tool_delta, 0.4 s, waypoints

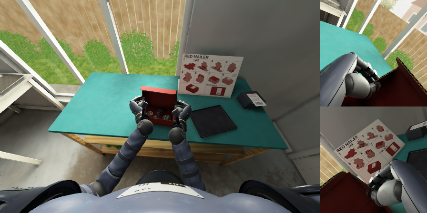R 101 477 387, -33 34 88, 92 -7 37, 0, tips 16 38 124, 21 54 126, 4 52 125, -12 55 121, -28 50 110. L -106 475 423, 29 32 90, 95 2 -31, 0, tips 15 -40 124, 21 -54 125, 4 -54 125, -12 -54 121, -27 -51 109. Base. Head 0 53. Camera 1448, 0 80 61, 100 0 0

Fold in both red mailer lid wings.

R483487498497510495499t500508498i500492496m500498499r500500500l500500500 L479505494505511499500t501491496i500507498m500501499r500500501l500500500 B500500500
